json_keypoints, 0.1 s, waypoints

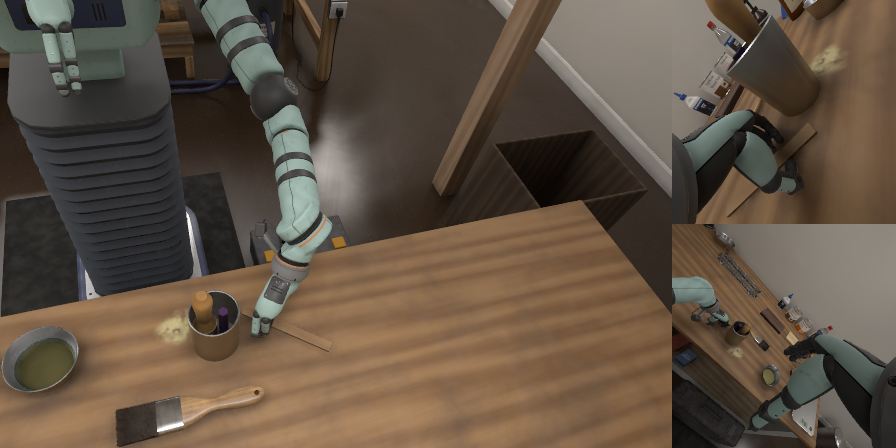R 404 22 383, 0 0 -100, 100 0 0, 81, tips 13 -10 103, 18 89 104, 3 90 105. L 649 240 -2, 0 0 -100, -77 64 0, 17, tips 13 -19 91, 14 -60 91, 5 -37 62. Camera 1021 108 808, -53 32 -78, 33 93 16
{"right": {"points": [404.7, 22.5, 503.0, 354.1, 22.3, 383.1, 454.7, 22.4, 382.8], "thumb": [12.6, -10.3, 103.3], "index": [17.8, 89.0, 104.3], "middle": [3.4, 89.6, 105.3]}, "left": {"points": [649.8, 239.7, 117.9, 635.2, 251.6, -2.0, 663.5, 227.9, -2.1], "thumb": [13.4, -18.8, 90.5], "index": [13.9, -60.1, 91.4], "middle": [5.1, -36.6, 62.2]}}

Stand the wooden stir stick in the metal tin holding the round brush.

{"right": {"points": [404.9, 22.5, 502.9, 354.4, 22.4, 383.0, 455.0, 22.6, 382.8]}, "left": {"points": [649.9, 239.1, 116.4, 636.9, 250.1, -3.3, 660.6, 230.3, -3.7], "thumb": [14.4, -23.8, 90.5], "index": [13.9, -55.9, 92.0], "middle": [5.0, -36.9, 62.9]}}
